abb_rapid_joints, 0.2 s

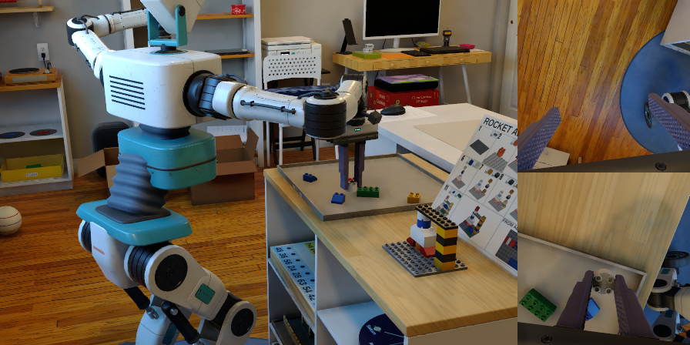R joints 68 88 -66 121 -90 91 -39, 344 -406 95, 0 0 -100, -95 32 0, 30. L joints -9 110 17 93 110 -96 9, 383 503 238, 0 0 -100, 0 -100 0, 128. Torso joints 244. Base. Camera -853 -1387 640, 63 71 -32, 74 -67 -3
T_ROB_R: MoveAbsJ [67.6,88.1,-66.3,120.6,-89.8,91.2,-38.9], vmax, fine, tool0;
T_ROB_R: g_MoveTo 30.3;
T_ROB_L: MoveAbsJ [-8.8,110.0,17.4,93.1,110.3,-96.5,9.0], vmax, fine, tool0;
T_ROB_L: g_MoveTo 128.0;
Set_torso [243.9];
Set_base [0.0,0.0,0.0];

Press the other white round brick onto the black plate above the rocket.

T_ROB_R: MoveAbsJ [68.0,94.2,-64.3,115.2,-87.1,93.1,-47.9], vmax, fine, tool0;
T_ROB_R: g_MoveTo 0.4;
Set_base [0.3,0.0,0.0];
